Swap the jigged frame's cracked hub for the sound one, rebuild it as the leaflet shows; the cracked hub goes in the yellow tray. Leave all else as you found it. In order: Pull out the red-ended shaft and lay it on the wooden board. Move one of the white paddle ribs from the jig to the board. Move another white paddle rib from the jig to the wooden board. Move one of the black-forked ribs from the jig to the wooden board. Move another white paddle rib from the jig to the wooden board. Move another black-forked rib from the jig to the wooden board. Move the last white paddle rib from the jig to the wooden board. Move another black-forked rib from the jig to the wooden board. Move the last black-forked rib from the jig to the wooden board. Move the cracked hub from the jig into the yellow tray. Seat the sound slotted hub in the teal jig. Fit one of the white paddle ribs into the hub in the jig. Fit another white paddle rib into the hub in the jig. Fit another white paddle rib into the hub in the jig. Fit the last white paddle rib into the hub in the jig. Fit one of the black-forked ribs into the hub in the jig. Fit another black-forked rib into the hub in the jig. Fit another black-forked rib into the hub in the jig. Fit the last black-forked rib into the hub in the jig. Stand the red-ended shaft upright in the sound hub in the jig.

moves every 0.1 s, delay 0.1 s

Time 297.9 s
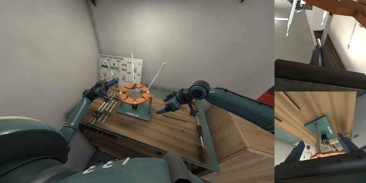C540 R530602338452582532445499417096e610558267 L471571361587452506493501600008e415607284 E519540

L499507501500500498500
L496508500500500496500
L492507499500500495500e510505497
L492506499501500495500e512505498
L494505500500500496518e510504499
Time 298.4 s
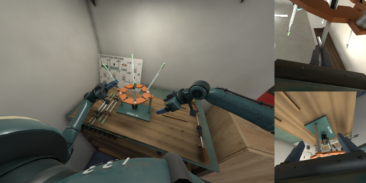C540 R530602338452582532445500417096e610558267 L468575360584446506493501600008e419609283 E519540

L496503500500500498500e506503500
L498502500
hold
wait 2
L499500500
L495503500
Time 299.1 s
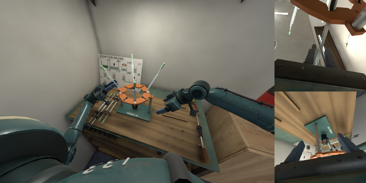C540 R530602338452582532445499417096e610558267 L467576360583444506493501600026e420609283 E519540

L490506501500499500500
L484509506500496503500
L481508514500492506500
L487499529499486511500
L496490542497480515500
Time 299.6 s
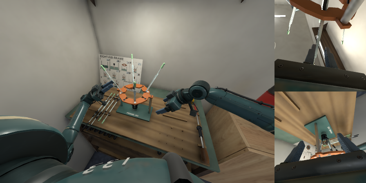C540 R530602338452582532445499417096e610558267 L460580365585450514484501599026e416607284 E519540

L501484549494476517500e482487508
L502484552492475519496
L501490552489476520500
L499498551487479521500
L497511548484483523500
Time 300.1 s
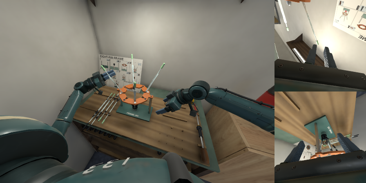C540 R530602338452582532445499417096e610558267 L461574392583486554445501584022e405596292 E519540

L494525542481487524500
L489538532479491524500
L485545520478493523500
L481547506477491523500
L478545493476489522500
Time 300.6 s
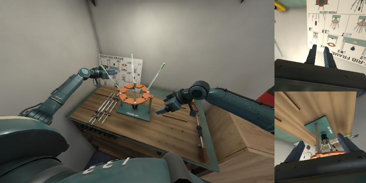C540 R530602338452582532445499417096e610558267 L456591409566541563430500572022e396577304 E519540

L476542481476488521500
L475539473476486519500
L474537465476485517500
L474536460476484515500
L476535460476485513500
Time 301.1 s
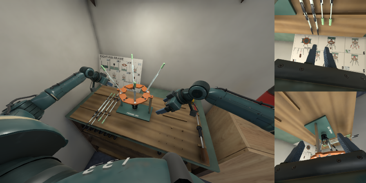C540 R530602338452582532445499417096e610558267 L440614393524587544413500549022e391570303 E519540

L479533463477486510500
L484530470480488507500
L488527478485491505500
L494521489492496503500
L499515497
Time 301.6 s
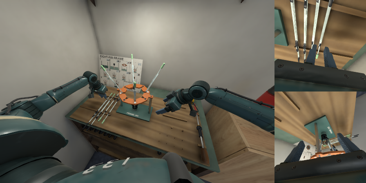C540 R530602338452582532445499417096e610558267 L432628379506598519405500532022e393572303 E519540

L501509500
hold
hold
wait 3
L501499501
hold
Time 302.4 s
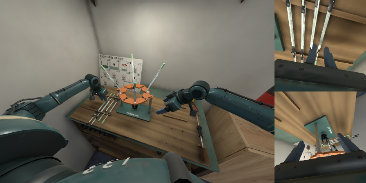C540 R530602338452582532445499417096e610558267 L432631379506598518405500532022e393573304 E519540

hold
hold
L500504501
L500510502
L500516503
L501518503
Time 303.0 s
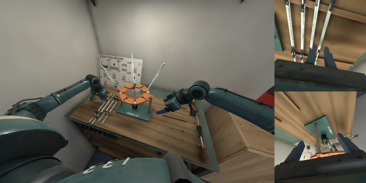C540 R530602338452582532445499417096e610558267 L433634380506598518405500532022e395574304 E519540

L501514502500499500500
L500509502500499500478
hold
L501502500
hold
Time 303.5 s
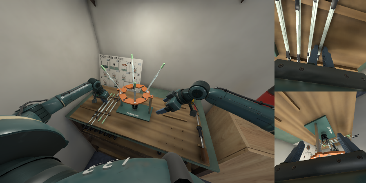C540 R530602338452582532445499417096e610558267 L433640381506598518405500531009e397576304 E519540

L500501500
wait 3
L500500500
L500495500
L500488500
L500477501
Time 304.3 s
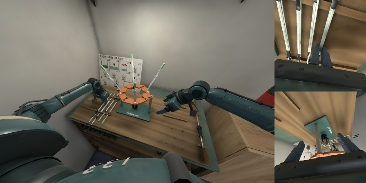C540 R530602338452582532445499417096e610558267 L433636381506598518405500531009e396575304 E519540

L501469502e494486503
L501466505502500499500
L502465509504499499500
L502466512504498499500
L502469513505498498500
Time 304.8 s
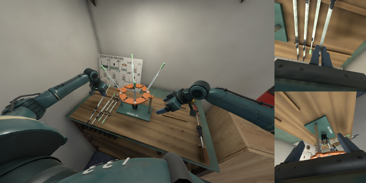C540 R530602338452582532445499417096e610558267 L434618386507597523404500530008e394569306 E519540

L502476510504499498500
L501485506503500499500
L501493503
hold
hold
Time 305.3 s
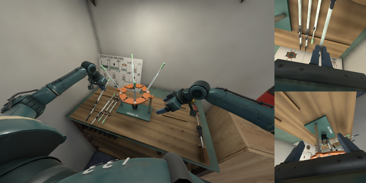C540 R530602338452582532445499417096e610558267 L434612388508596527404500529008e394567307 E519540

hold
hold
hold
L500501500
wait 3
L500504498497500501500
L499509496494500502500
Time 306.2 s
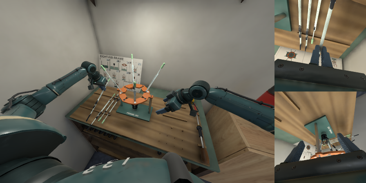C540 R530602338452582532445499417096e610558267 L434613387508597524404500529008e395567308 E519540

L498517492489501504500
L497524488484501505500
L498529486483501505500
L498531486486501505500
L498530490491501504500
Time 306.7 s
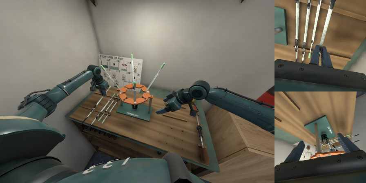C540 R530602338452582532445499417096e610558267 L433626381500600500405500531008e402571313 E519540

L498528495
L499525499499500500500
L500521500
L500514500500500500500
L500509500
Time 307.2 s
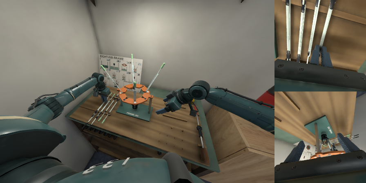C540 R530602338452582532445499417096e610558267 L433638380499600496405500531008e406575313 E519540

hold
hold
hold
L500502499500500500514
L500500499
hold
